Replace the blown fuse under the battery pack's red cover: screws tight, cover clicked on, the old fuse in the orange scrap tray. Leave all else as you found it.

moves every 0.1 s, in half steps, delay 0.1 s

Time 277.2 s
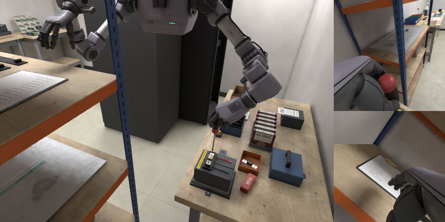C531 R399551459489597477467474409096t515488623i526605624m505606625r484606622l460602603e395577535 L550614421482591539591500541024t515473624i522433625m505434625r488457556l472459551e602574488

L513502500499412498500
L513502508500404500500t505464484m500518492
L504500505499416503500
L500500506499422503500
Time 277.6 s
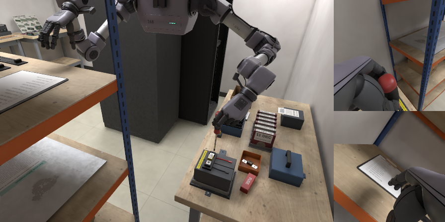C531 R399551459489597477467475409096t515488623i526605624m505606625r484606622l460602603e395577535 L552614420467591525557499582024t515473624i522433625m505434625r488457556l472459551e618563499

L501500508499422503500
L499498511499422503500
L499500509498420501500
L500500506497412499500
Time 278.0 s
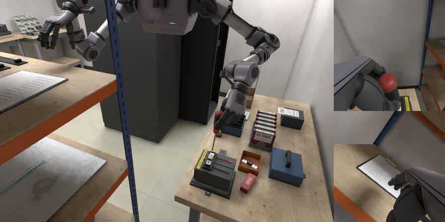C531 R399551459489597477467475409096t515488623i526605624m505606625r484606622l460602603e395577535 L552614421458591503506499600024t516473624i522433625m505434625r488457556l472459551e622563510

L500500506498406501500
L499500509498402501500
L497500509499400498500
L493502511500394500500
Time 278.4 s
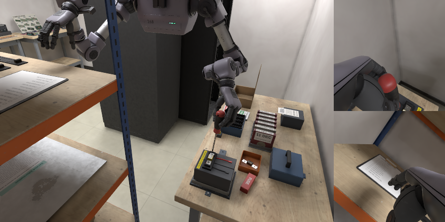C531 R399551459489597477467474409096t515488623i526605624m505606625r484606622l460602603e395577535 L553614421465590475443500582024t516472624i522433625m505434625r488457556l472459551e596593524

L490502509502390499500
L488502508502384499500
L485502505501384497500
L487500504499398498500
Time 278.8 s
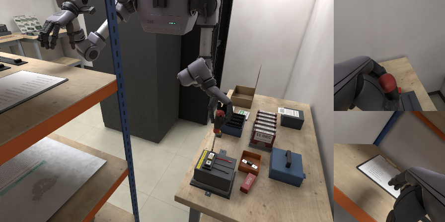C531 R399551459489597477467474409096t515488623i526605624m505606625r484606622l460602603e395577535 L552615423492590458402499518024t516472624i522433625m505434625r488457556l472459551e552605522

L492498502499442498500
hold
hold
L499498498502500499500
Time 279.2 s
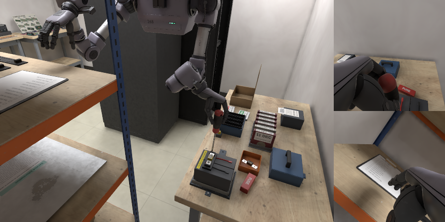C531 R399551459489597477467474409096t515488623i526605624m505606625r484606622l460602603e395577535 L551615423508590458402500482024t516472624i522433625m505434625r488457556l472459551e538603512

L499498498
hold
hold
Lt506464484m500518491
L500500500
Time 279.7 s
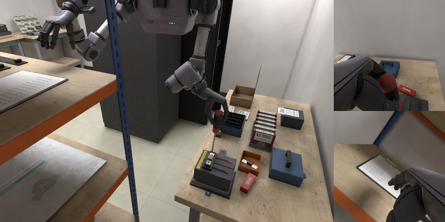C531 R399551459489597477467474409096t515488623i526605624m505606625r484606622l460602603e395577535 L551615423508591458402501482024t516472624i522433625m505434625r488457556l472459551e538603511

L497506499501500497500
L497514497504502494500
L497518497
L499516498
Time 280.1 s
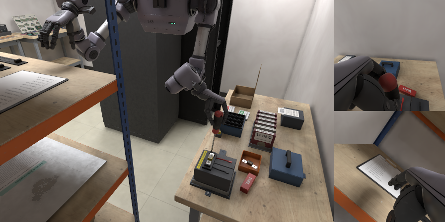C531 R399551459489597477467474409096t515488623i526605624m505606625r484606622l460602603e395577535 L551616423510591460402503483024t518473624i522433625m505435624r488457556l472459551e538603511

L500514500
L500514500500502500500t503464484i498520493m500517492
L502512499500540500500
L506510500503586501500
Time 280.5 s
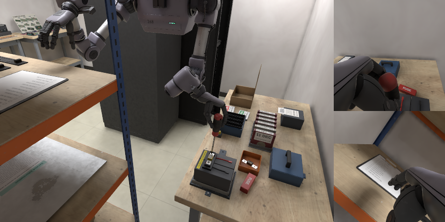C531 R399551459489597477467474409096t515488623i526605624m505606625r484606622l460602603e395577535 L551619422510591460401504483024t518472624i522433625m505435624r488457556l472459551e538603512

L509510503502614499500
L508510499500624500500t501464485
L506510498500622500500
L506508498502618499500
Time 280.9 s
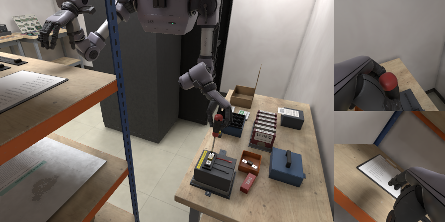C531 R399551459489597477467474409096t515488623i526605624m505606625r484606622l460602603e395577535 L551619421482591463414504551024t519472624i522433625m505435624r488457556l472459551e559605526

L502508499502612499500
L501510497503612501500
L501510497503606501500
L502510499503594501500t499465485m500516493
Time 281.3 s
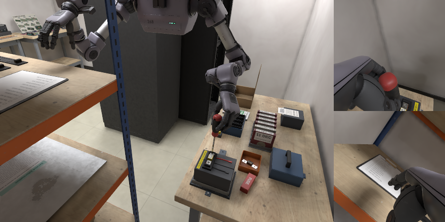C531 R399551459489597477467475409096t515488623i526605624m505606625r484606622l460602603e395577535 L551619421462592488479504598024t519472624i522433625m505435624r488457556l472459551e604586523

L500510500503586501500
L501510497502582499500
L503510497500582500500
L497508499501584502500
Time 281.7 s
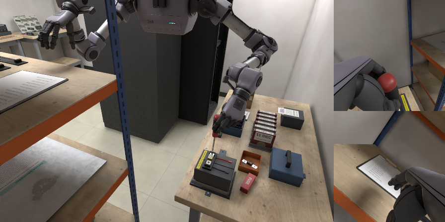C531 R399551459489597477467474409096t515488623i526605624m505606625r484606622l460602603e395577535 L551619421463592514541503591024t517472624i522433625m505434624r488457556l472459551e620565507

L494506502501572502500
L493506504501540502500
L497506503500514500500
hold
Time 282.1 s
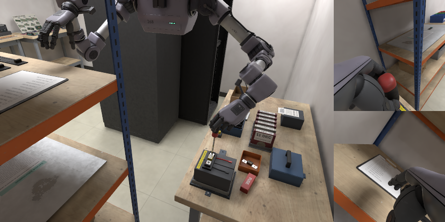C531 R399551459489597477467474409096t515488623i526605624m505606625r484606622l460602603e395577535 L551619421472591529577504564024t516472624i522433625m505434624r488457556l472459551e612570497

L499506503
hold
hold
hold
L501504504500484500500
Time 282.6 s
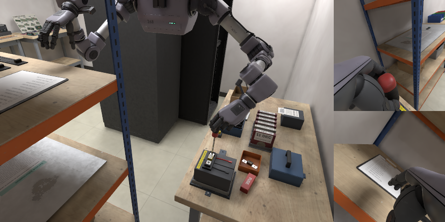C531 R399551459489597477467474409096t515488623i526605624m505606625r484606622l460602603e395577535 L551619421472591530578503563024t516472624i522433625m505434624r488457556l472459551e612570497

L501502504500466500500
L502500506500464500500
L499500504500470500500
L501496502500474500500
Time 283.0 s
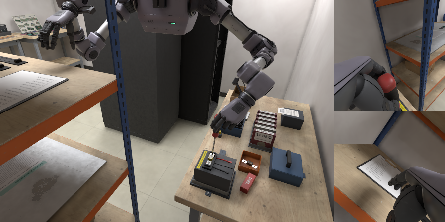C531 R399551459489597477467475409096t515488623i526605624m505606625r484606622l460602603e395577535 L551619421468591525566503575024t515472624i522433625m505434624r488457556l472459551e617566501

L501492502500482500500t504465485m500519492
L499480498500518500500
L496472495500556500500
L494474494499578503500
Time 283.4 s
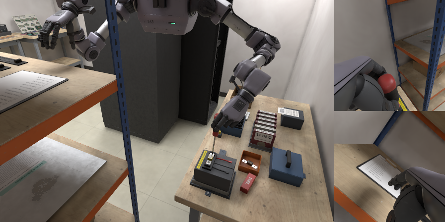C531 R399551459489597477467475409096t515488623i526605624m505606625r484606622l460602603e395577535 L551617422467591523560502580024t514472624i522433625m505433625r488457556l472459551e619563502

L493486498499578503500
L494496500501552502500
Lt506465485
hold
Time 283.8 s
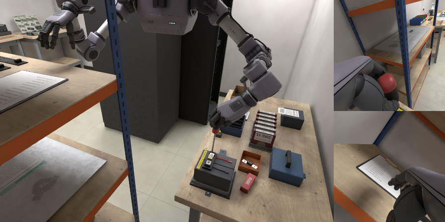C531 R399551459488597477467474409096t515488623i526605624m505606625r484606622l460602603e395577535 L550614421479591535590504544024t514472624i522433625m505433625r488457556l472459551e606572490

hold
hold
L504500501499458498500
L507502502499416498500
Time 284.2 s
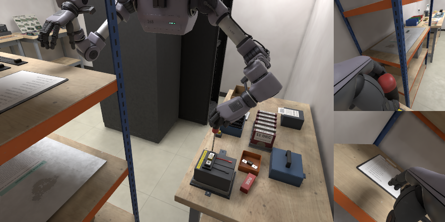C531 R399551459489597477467474409096t515488623i526605624m505606625r484606622l460602603e395577535 L551614421480591536591503542024t515472624i522433625m505434625r488457556l472459551e605573490

L509502508500408500500
L502500506499418503500
L497498505499424503500
L497500509499426503500
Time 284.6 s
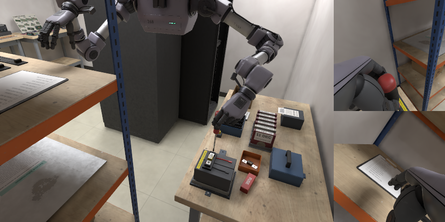C531 R399551459489597477467474409096t515488623i526605624m505606625r484606622l460602603e395577535 L552615421465592520553502585024t515472624i522433625m505434625r488457556l472459551e622558502

L496500508498426501500
L498500507498422501500
L497500505496416501500
L497500505498414501500
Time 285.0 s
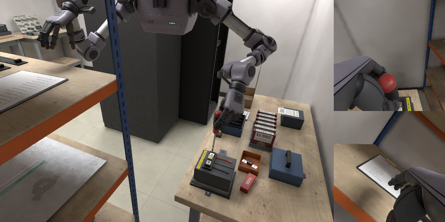C531 R399551459489597477467475409096t515488623i526605624m505606625r484606622l460602603e395577535 L551615422460592499503502600024t515472624i522433625m505434625r488457556l472459551e619569514

L497500505500444500500
L499498503499478498500
L504500499499496498500
hold
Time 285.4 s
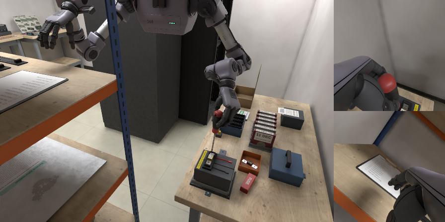C531 R399551459489597477467474409096t515488623i526605624m505606625r484606622l460602603e395577535 L551615422463591482463503593024t515472624i522433625m505434625r488457556l472459551e599590524

hold
hold
hold
L501506502
L501514502
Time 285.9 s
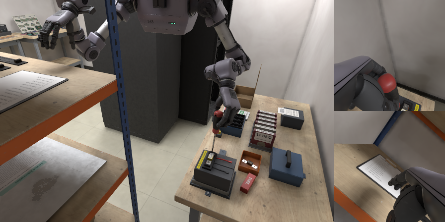C531 R399551459489597477467474409096t515488623i526605624m505606625r484606622l460602603e395577535 L551615422463591482463503593024t515472624i522433625m505434625r488457556l472459551e599590524

L501518502t506465485m500519491
L501516502
L502514499
L502514499500506500500
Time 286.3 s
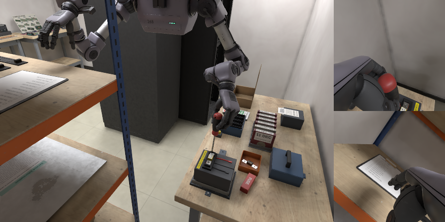C531 R399551459489597477467474409096t515488623i526605624m505606625r484606622l460602603e395577535 L551618422463591482463503593024t517472624i522433625m505434624r488457556l472459551e598591526

L501510497500538500500
L503510497502574499500
L505510496502588499500t501464485m500516493
L503510497502586499500
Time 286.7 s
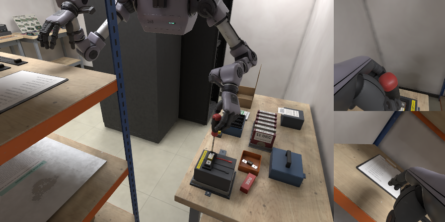C531 R399551459489597477467474409096t515488623i526605624m505606625r484606622l460602603e395577535 L551619422460591492488504599023t520473624i522433625m505436623r488457556l472459551e610581521

L502508499500562500500
L504508501500528500500t499465485
hold
hold
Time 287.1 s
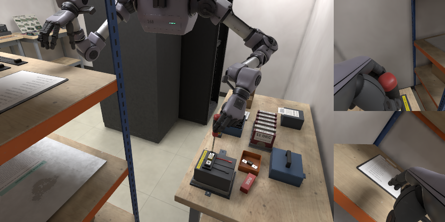C531 R399551459489597477467474409096t515488623i526605624m505606625r484606622l460602603e395577535 L551619421460591509531504595023t520473624i522433625m505436623r488457556l472459551e621565510

L501508504502500499500
hold
hold
L501504504500482500500
L502502506500466500500t499465485
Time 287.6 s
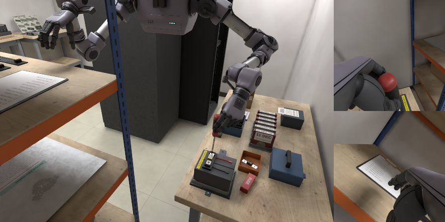C531 R399551459489597477467474409096t515488623i526605624m505606625r484606622l460602603e395577535 L551619421460591510531504595024t518473624i522433625m505435624r488457556l472459551e621565510

L498502507500464500500
L499500504500470500500
L499498503500474500500
L501494502500482500500
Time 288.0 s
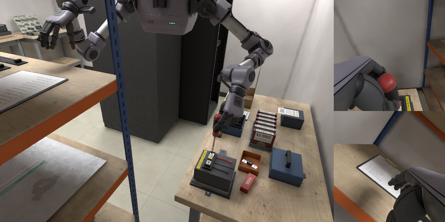C531 R399551459489597477467474409096t515488623i526605624m505606625r484606622l460602603e395577535 L551619422459591501509503600024t514472624i522433625m505434624r488457556l472459551e618571515

L499484498500516500500t505465485m500519491
L501476496499552498500
L501474491499570498500
L499484492500574500500
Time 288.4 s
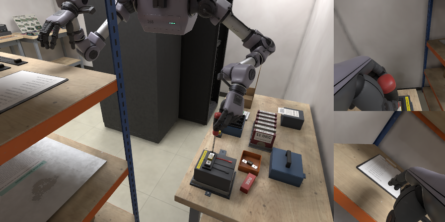C531 R399551459489597477467474409096t515488623i526605624m505606625r484606622l460602603e395577535 L551616422460592505518503598024t513472624i522433625m505433624r488457556l472459551e622564512

L498492492501572502500t506465485
L498494492501576502500
L496496493500590500500
L491494497501592502500
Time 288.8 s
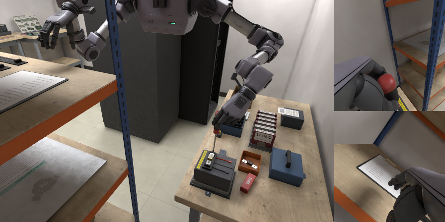C531 R399551459489597477467474409096t515488623i526605624m505606625r484606622l460602603e395577535 L552615421468592524565503576024t514472624i522433625m505433624r488457556l472459551e620561500

L489494499501562502500
Lt506465485
hold
hold
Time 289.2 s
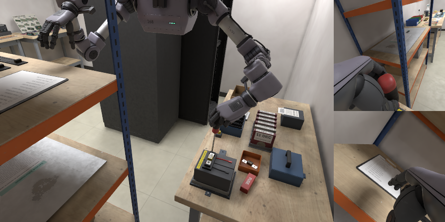C531 R399551459489597477467474409096t515488623i526605624m505606625r484606622l460602603e395577535 L551614421480591535591503541024t515472624i522433625m505434624r488457556l472459551e606572490

hold
L500500500
hold
hold
L503502501502460499500
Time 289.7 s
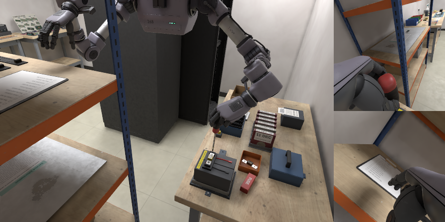C531 R399551459489597477467474409096t515488623i526605624m505606625r484606622l460602603e395577535 L551614421481591535591503542024t515472624i522433625m505434624r488457556l472459551e606572490

L505504503503420497500
L508504506501410497500
L501500504500418500500
L499498504499424503500
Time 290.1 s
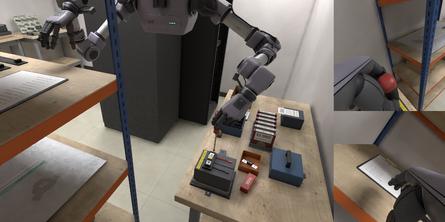C531 R399551459489597477467475409096t515488623i526605624m505606625r484606622l460602603e395577535 L552615421468592524560501580024t516472624i522433625m505434624r488457556l472459551e618563499

L498498507499426503500
L497498509499426503500
L496500508496418501500
L500500506498410501500
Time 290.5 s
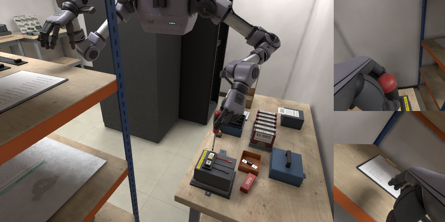C531 R399551459489597477467474409096t515488623i526605624m505606625r484606622l460602603e395577535 L551615422459591504511501599024t516472624i522433625m505434624r488457556l472459551e623562510

L499500504498424501500
L499498503498460501500
hold
hold
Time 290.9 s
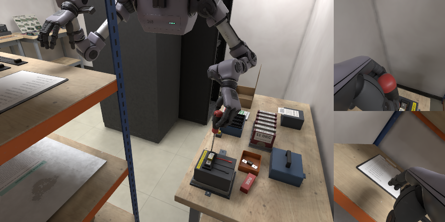C531 R399551459489597477467474409096t515488623i526605624m505606625r484606622l460602603e395577535 L551615422461591486470502595024t516472624i522433625m505434624r488457556l472459551e605585522

hold
Lt506465485i498520493m500518492
hold
hold
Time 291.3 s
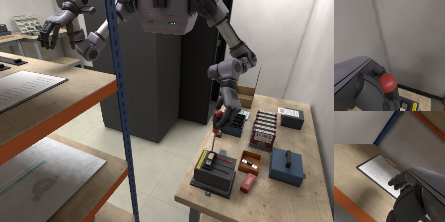C531 R399551459489597477467474409096t515488623i526605624m505606625r484606622l460602603e395577535 L551615422461591486470502595024t517472624i522433625m505434624r488457556l472459551e605586522

L499514498
L501526497
L500526500
L502518499499504498500
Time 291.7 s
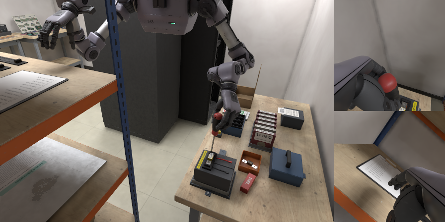C531 R399551459489597477467474409096t515488623i526605624m505606625r484606622l460602603e395577535 L551618422461591486470502595024t518473624i522433625m505435624r488457556l472459551e603587523

L501508497500528500500
L501508497502550499500t502465485m500516493
L506506498502540499500
hold
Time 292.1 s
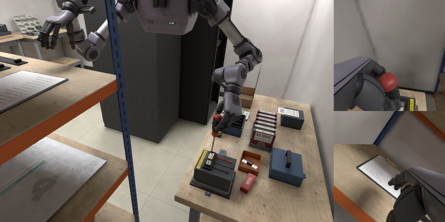C531 R399551459489597477467474409096t515488623i526605624m505606625r484606622l460602603e395577535 L551619421459591494492502600024t519473624i522433625m505435623r488457556l472459551e610581520

Lt500465485
hold
L501506504
L501500504500496500500
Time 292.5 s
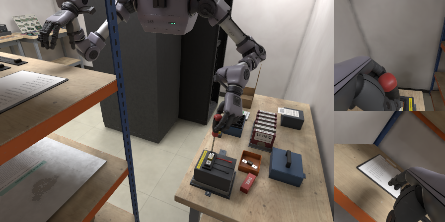C531 R399551459489597477467474409096t515488623i526605624m505606625r484606622l460602603e395577535 L551619421459591496495502600024t518473624i522433625m505435624r488457556l472459551e613577518

L501494504500490500500
L499492503502480499500
L499492503500472500500
L499496503500478500500
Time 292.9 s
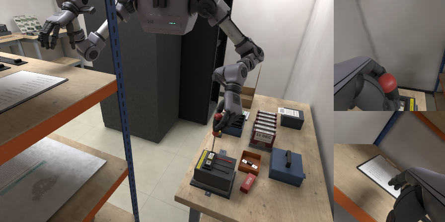C531 R399551459489597477467474409096t515488623i526605624m505606625r484606622l460602603e395577535 L551618421459591492485502599024t517473624i522433625m505435624r488457556l472459551e612579520

hold
hold
hold
hold
L501500497
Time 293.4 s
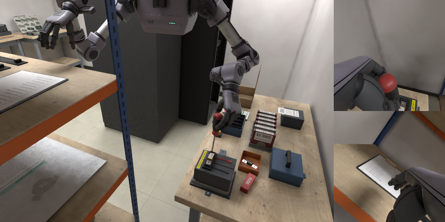C531 R399551459489597477467474409096t515488623i526605624m505606625r484606622l460602603e395577535 L551617422460591489478502598024t517473624i522433625m505435624r488457556l472459551e608583522

L503502495
L501504496
hold
L500502500t501465485
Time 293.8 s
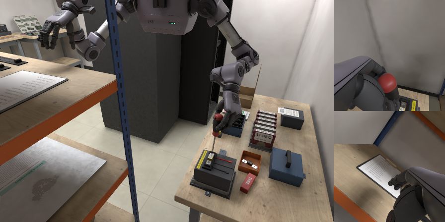C531 R399551459489597477467474409096t515488623i526605624m505606625r484606622l460602603e395577535 L551618421460591489478502598024t517473624i522433625m505435624r488457556l472459551e607584521

hold
hold
hold
Lt505465486m500519493
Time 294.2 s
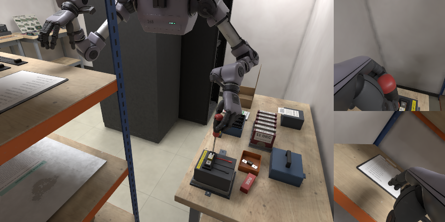C531 R399551459489597477467474409096t515488623i526605624m505606625r484606622l460602603e395577535 L551618421460591489478502598024t513472624i522434625m505433624r488457556l472459551e607584521

hold
hold
L499500503
L499498504t506464485m500518492
